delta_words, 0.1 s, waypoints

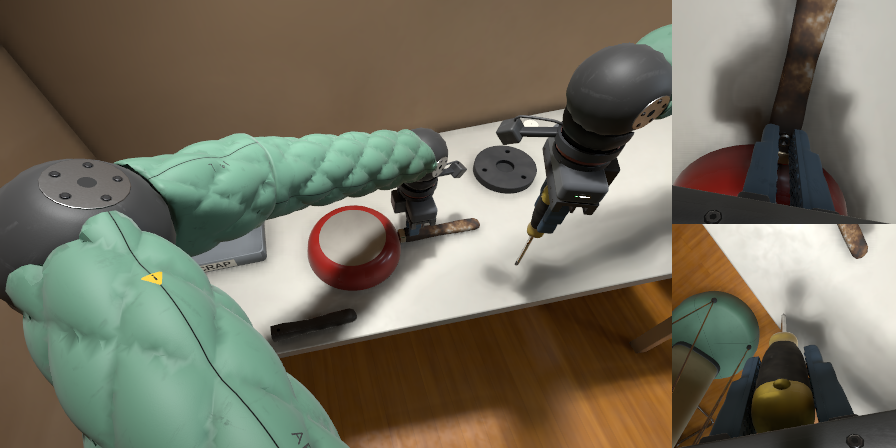R 261 474 337, 0 100 0, 20 0 98, 33. L 97 673 466, 0 100 0, 16 0 -99, 10. Base. Camera 716, -8 81 58, 100 10 0

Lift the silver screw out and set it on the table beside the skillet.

R near 1 tipaway 0 close 33 L up 4 tipaway 0 close 9 B500500500
